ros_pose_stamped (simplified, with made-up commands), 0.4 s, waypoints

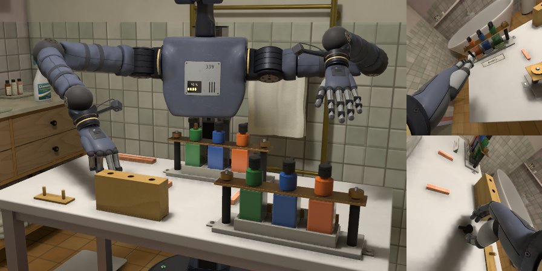R 594 -179 893, 0 0 -100, 67 74 1, 39, tips 15 20 124, 24 73 125, 6 74 126, -10 41 66, -22 39 60. L 471 381 1043, 0 -1 -100, -100 -1 0, 30, tips 55 -103 75, 27 -143 97, 5 -153 102, -18 -145 97, -40 -123 85. Base. Camera 1655 211 1277, -96 -13 -24, -13 99 0
right_pose: {position: {x: 0.5939, y: -0.1793, z: 0.8930}, orientation: {x: 0.360, y: 0.933, z: 0.002, w: 0.001}}
right_gripper: {position: 0.0386}
right_thumb: {thumb_x: 0.0146, thumb_y: 0.0197, thumb_z: 0.1241}
right_index: {index_x: 0.0240, index_y: 0.0731, index_z: 0.1253}
right_middle: {middle_x: 0.0060, middle_y: 0.0736, middle_z: 0.1258}
right_ring: {ring_x: -0.0099, ring_y: 0.0405, ring_z: 0.0656}
right_little: {little_x: -0.0215, little_y: 0.0389, little_z: 0.0597}
left_pose: {position: {x: 0.4708, y: 0.3813, z: 1.0430}, orientation: {x: 0.709, y: -0.705, z: 0.004, w: 0.001}}
left_gripper: {position: 0.0298}
left_thumb: {thumb_x: 0.0552, thumb_y: -0.1035, thumb_z: 0.0746}
left_index: {index_x: 0.0266, index_y: -0.1433, index_z: 0.0970}
left_middle: {middle_x: 0.0046, middle_y: -0.1531, middle_z: 0.1024}
left_ring: {ring_x: -0.0180, ring_y: -0.1448, ring_z: 0.0974}
left_little: {little_x: -0.0400, little_y: -0.1227, little_z: 0.0849}
base: {forward: 0.0000, left: 0.0000, turn_left: 0.000}

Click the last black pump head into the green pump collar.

right_pose: {position: {x: 0.5937, y: -0.1800, z: 0.8926}, orientation: {x: 0.360, y: 0.933, z: 0.002, w: 0.001}}
right_gripper: {position: 0.0390}
right_thumb: {thumb_x: 0.0148, thumb_y: 0.0198, thumb_z: 0.1241}
right_index: {index_x: 0.0240, index_y: 0.0733, index_z: 0.1254}
right_middle: {middle_x: 0.0060, middle_y: 0.0740, middle_z: 0.1257}
right_ring: {ring_x: -0.0099, ring_y: 0.0403, ring_z: 0.0659}
right_little: {little_x: -0.0211, little_y: 0.0391, little_z: 0.0592}
left_pose: {position: {x: 0.4718, y: 0.3884, z: 1.0419}, orientation: {x: 0.707, y: -0.707, z: 0.000, w: 0.002}}
left_thumb: {thumb_x: 0.0559, thumb_y: -0.1041, thumb_z: 0.0740}
left_index: {index_x: 0.0266, index_y: -0.1430, index_z: 0.0972}
left_middle: {middle_x: 0.0046, middle_y: -0.1532, middle_z: 0.1023}
left_ring: {ring_x: -0.0177, ring_y: -0.1447, ring_z: 0.0978}
left_little: {little_x: -0.0398, little_y: -0.1233, little_z: 0.0852}
